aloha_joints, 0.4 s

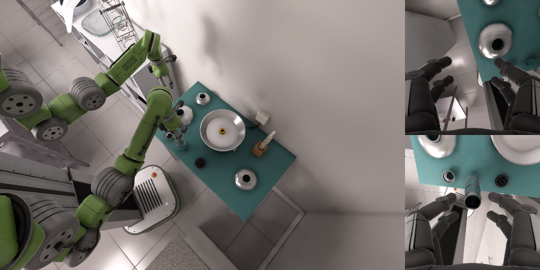R joints -33 -15 89 37 124 143 -140, 441 34 263, 0 0 -100, 45 -89 0, 50, tips 18 -33 147, 18 33 147, -18 33 147, -18 -33 147. L joints 15 -11 90 24 134 129 -151, 512 312 235, 0 0 -100, 0 -100 0, 68, tips 18 43 147, 18 -42 147, -18 -42 147, -18 42 147. Torso joints 832. Base. Camera 424 -336 1065, 14 34 -93, 88 -47 -4
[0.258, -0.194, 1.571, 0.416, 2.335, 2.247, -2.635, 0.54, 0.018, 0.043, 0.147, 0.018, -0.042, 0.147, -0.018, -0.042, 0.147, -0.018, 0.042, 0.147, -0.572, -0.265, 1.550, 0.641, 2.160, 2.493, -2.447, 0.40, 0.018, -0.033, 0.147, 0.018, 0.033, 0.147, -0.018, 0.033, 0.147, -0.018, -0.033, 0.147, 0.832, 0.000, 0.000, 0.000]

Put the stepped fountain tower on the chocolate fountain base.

[0.258, -0.194, 1.571, 0.416, 2.335, 2.247, -2.635, 0.54, 0.018, 0.042, 0.147, 0.018, -0.042, 0.147, -0.018, -0.042, 0.147, -0.018, 0.042, 0.147, -0.566, -0.256, 1.356, 0.737, 2.289, 2.324, -2.336, 0.16, 0.018, -0.023, 0.145, 0.018, 0.019, 0.144, -0.018, 0.019, 0.144, -0.018, -0.019, 0.144, 0.832, 0.000, 0.000, 0.000]
